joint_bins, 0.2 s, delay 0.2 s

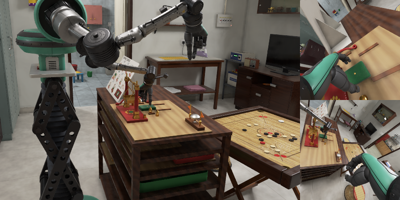R joints 36 64 -7 86 94 -89 -42, 471 -413 427, 6 5 -100, 65 76 8, 14, tips 14 32 124, 24 61 126, 6 61 125, -10 40 66, -22 39 59. L joints 37 -1 -28 48 -14 -95 113, 521 186 59, 1 -8 -100, 3 -100 8, 83, tips 15 2 125, 23 -96 125, 6 -96 125, -10 -40 66, -21 -39 59. Torso joints 459. Base. Camera -61 -1365 563, 35 89 -29, 94 -35 3

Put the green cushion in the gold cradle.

128 128 128 128 128 128 128 37 128 128 128 128 128 128 128 128 128 128 128 128 128 128 128 132 125 128 113 127 138 131 222 128 128 128 128 128 128 128 128 128 128 128 128 128 128 128 128 128 128 128
